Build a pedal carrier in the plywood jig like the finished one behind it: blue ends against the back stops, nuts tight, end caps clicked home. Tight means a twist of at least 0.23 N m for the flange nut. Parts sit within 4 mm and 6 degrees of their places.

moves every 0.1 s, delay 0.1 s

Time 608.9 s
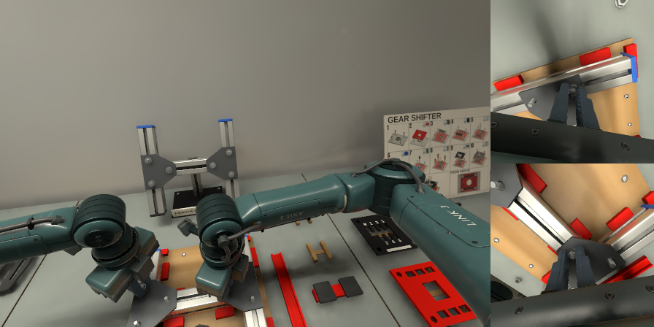C536 R487622302500600499534501594012e560566319 L444622301500600499534500594012e377558267

R499500501500561500500 L500500500500561500500
R500500501500561500500 L500500500500561500500
R500500501500561500500 L500500500500561500500e500492502
R500500501501560500500 L500500500500561500500
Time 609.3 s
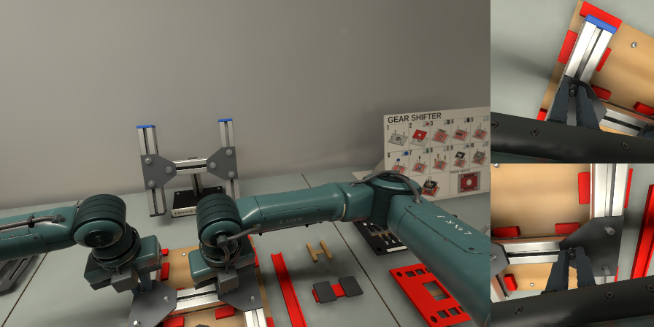C536 R487622301500600499594500534012e560572317 L444622301500600499594500534012e377555268

R500500501500561499500 L500500500500561500500
R500500501500557499500 L500500500500556500500
R500500501500536500500 L500500500500536500500
R500500500501514500500 L500500500500515500500
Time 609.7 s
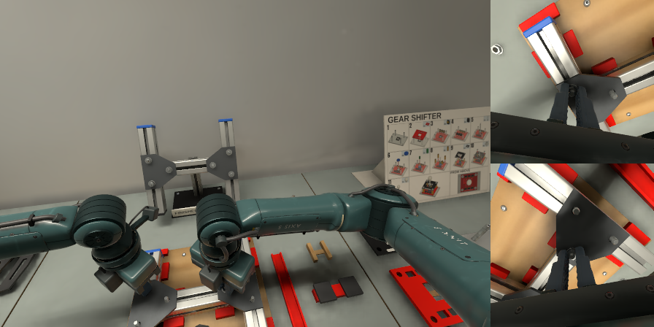C536 R487622301501600499582499442012e560578315 L444622301500600500582500442012e377553269

hold
hold
R500500501500500500510 L500500500500499500510
R500500501500500500507 L500500500500499500507
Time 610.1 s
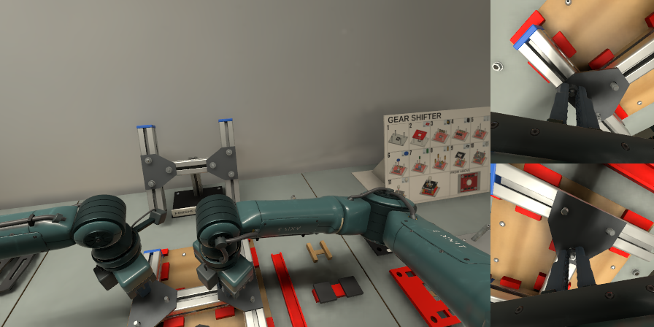C536 R487622301501600500574499433012e559579314 L444622301500600500573500432012e377552269

L500500500500500500500
hold
R500500499500496500500 L500500500500496500500
R500500499500476500500 L500500500500476500500
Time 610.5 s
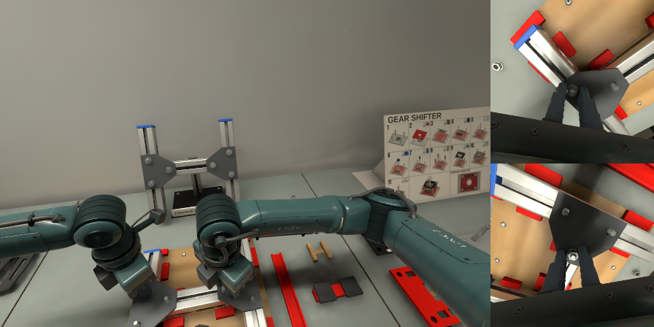C536 R487622302501600500574499432019e559579314 L444622301500600500574500432019e377552269

R500500500500453500500 L500500500500454500500e501503500
R500500500500441500500 L500500500500442500500
R500500500500440500500 L500500500500440500500
R500500500500440500500 L500500500500439500500
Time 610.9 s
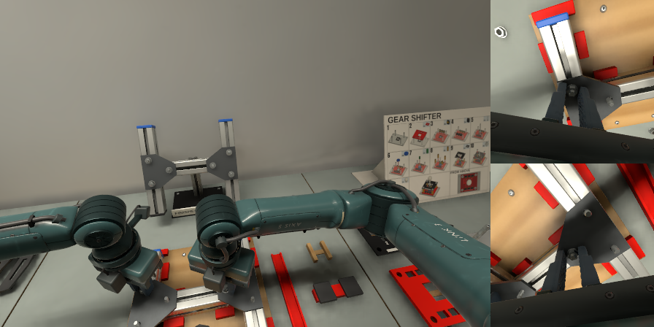C536 R487623302501600500598499481019e560575316 L444622301500600500598500480019e377554268

R500500500500439500500 L500500500500439500500e500504499
R500500500500440500500 L500500501500439500500
R500500500500440500500 L500500500500439500500
R500500500500439500500 L500500500500439500500
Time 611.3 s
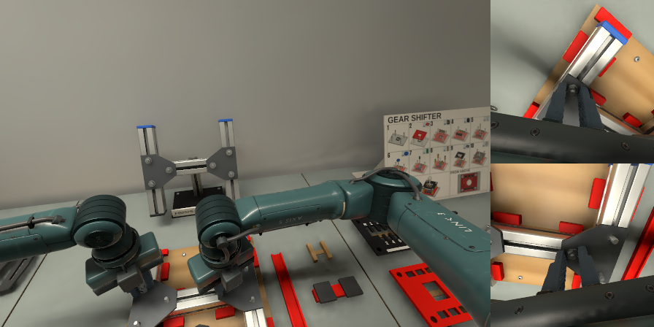C536 R487623302500600500578500563019e560569318 L444622301500600500578500563019e377556268

R500499500500439500500 L500500500500440500500e500504499
R500500500500439500500 L500500500500440500500
R500500500500439500500 L500500500500439500500
R500500500500439500500 L500500500500439500500
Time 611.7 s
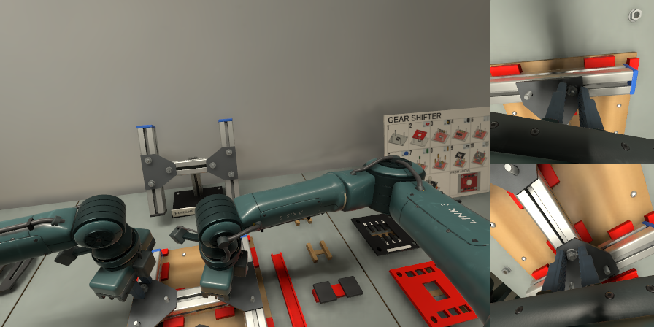C536 R487622302500600500502500600019e559564320 L444622301500600500503500600019e377558267

R500500500500439500500 L500500500500439500500
R500500499500439500500 L500500500500439500500e501505499
R500500500500439500500 L500500500500439500500
R500500500500440500500 L500500500500440500500
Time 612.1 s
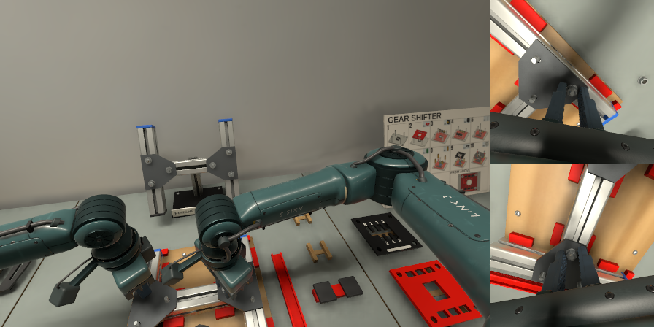C536 R487623302500600500424500565019e559560321 L444622301500600500425500566019e377562266

R500500500500440500500 L500501500500439500500
R500500500500440499500 L500500500500439500500e501505499
R500500500500439499500 L500500500500439500500
R500500500500439500500 L500500500500440500500
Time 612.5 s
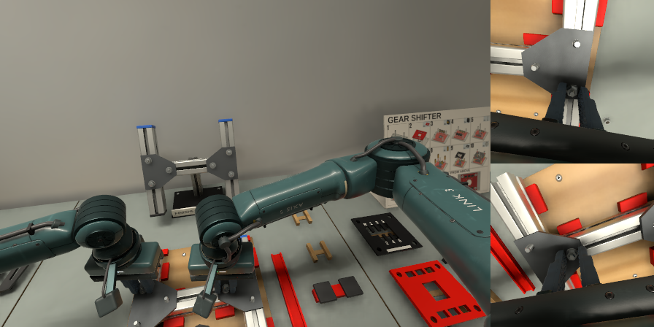C536 R487623302500600500401500485019e558556321 L444622301500600500401500484019e377565265

R500500500500439500500 L500500500500440500500
R500500500500439500500e497489501 L500500500500439500500
R500500500500443500481 L500500500500443500481
R500499500500464500500 L500500500500463500500
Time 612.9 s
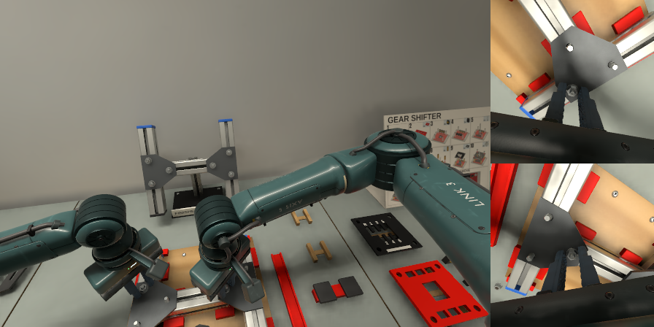C536 R487623302501600500448500414019e557552322 L444622301500600499448499414019e378568265

R500500500500486500500
hold
L501500500
R500500502 L502500500
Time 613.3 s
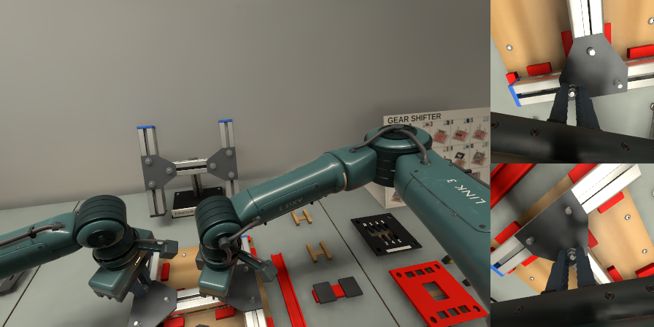C536 R487623302500600500479500402012e557551322 L444622301500600499479499402012e378570264

R500500503500504500500 L504500500501504500500
R500500503500524500500 L504500501500524499500e500495504
R500500503500546500500 L504500501500546499500e498491504
R500500503501558500500 L504500501500558499500
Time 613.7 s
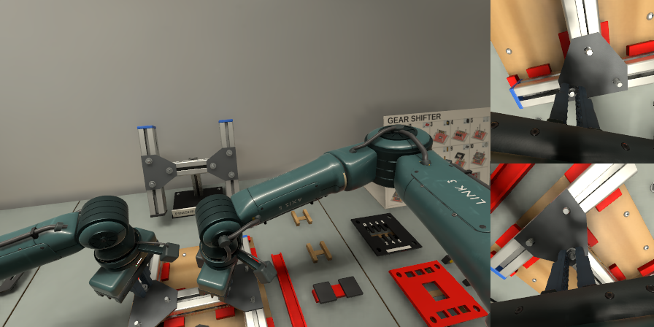C536 R487623302501600499466499406012e557551322 L445622302499600500466499406012e379569265

R499500503501561500500 L503500501500561499500
R499500502501562500500 L503500501499562498500
R500500503501562500500 L503500501500562498500
R500500503501561500500 L503500501500561499500e498491502
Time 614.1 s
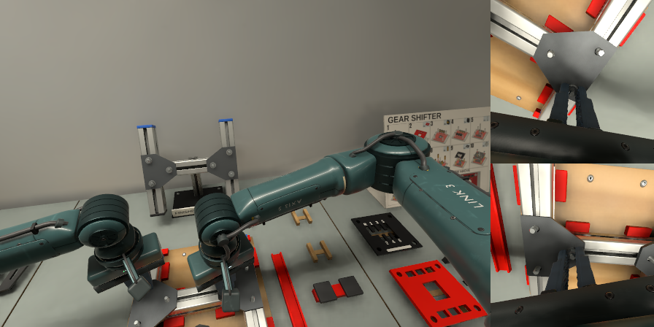C536 R487622302501600499407501462012e558554322 L444622302499600499407499463012e378565266

R500500502501561501500 L503500501500561499500
R500500502501562501500 L503500501500561499500
R500499503501562501500 L503500501500562498500
R500499503501561500500 L504500501500562498500e499492502
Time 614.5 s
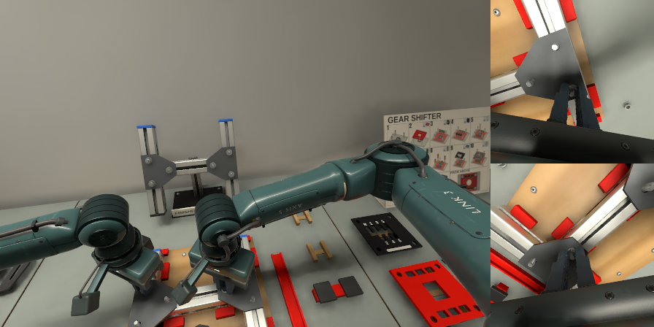C536 R487623302501600499411501546012e559558321 L444622302499600499411499546012e378562267

R500499503501557500500e501506499 L504500501500557499500e500491503
R499499503501538501500 L503500501500537499500
R499499503501516501500 L503500501500515499500
hold
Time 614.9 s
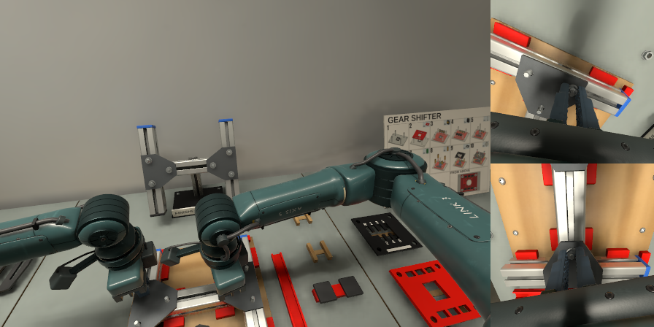C536 R487623302501600499465502594012e559561320 L444622302499600499465500594012e378559268

hold
R499499503501521501500 L503500501500522498500
R499499503501542500500 L503500501500543498500
R499499504501552500500 L503500501500552498500
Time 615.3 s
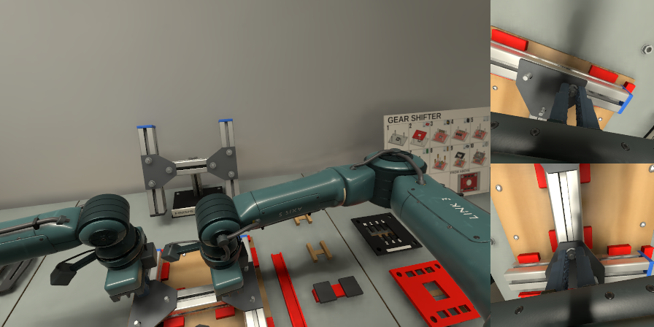C536 R487623302501600499477501597012e559562320 L444622302499600499477501597012e378559268

R499499504501553501500 L503500500500552499500
R499499504502554501500 L503500500500553499500e500493502
R499499504502553500500 L503500500500554499500
R499499503502553500500 L502500500500554498500
